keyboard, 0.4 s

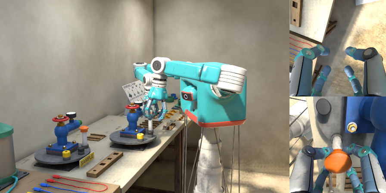R 23 455 1784, -2 100 5, -42 -5 90, 29, tips 0 -20 121, 20 0 121, 0 22 121, -21 0 121. L 37 329 1273, -14 99 -2, 71 12 70, 44, tips 0 29 123, 28 0 123, 0 -28 123, -28 0 123. Base. Camera 605, 0 19 98, 100 2 0

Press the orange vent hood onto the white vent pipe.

R> f14 x15 thumb 0 -1 1 L> x1
